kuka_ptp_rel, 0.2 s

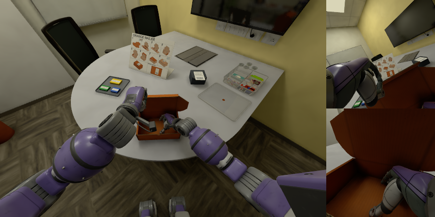R joints 28 21 -35 94 20 -42 47, 467 -30 766, 2 51 -86, 100 -4 0, 50, tips 16 2 125, 15 91 125, 6 43 74, -10 40 66. L joints 41 30 -49 137 -14 -77 57, 456 36 1015, 52 -17 -84, -84 6 -53, 0, tips 17 -40 104, 21 -51 106, 6 -44 66, -10 -42 59. Torso joints 479. Base. Head -6 52. Camera 135 -8 1362, 61 -6 -79, -11 -99 0

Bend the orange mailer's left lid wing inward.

R: GRIP(35.5)
L: PTP_REL {A1 -0.20, A2 0.61, A3 0.69, A4 -0.06, A5 1.05, A6 0.57, A7 0.35}
L: SET_thumb({thumb_x 2.1, thumb_y -9.8, thumb_z -7.5})
L: SET_index({index_x 2.5, index_y 8.9, index_z -8.3})
L: SET_middle({middle_x 0.0, middle_y -1.1, middle_z -1.2})
L: SET_ring({ring_x 0.0, ring_y -0.2, ring_z -2.4})
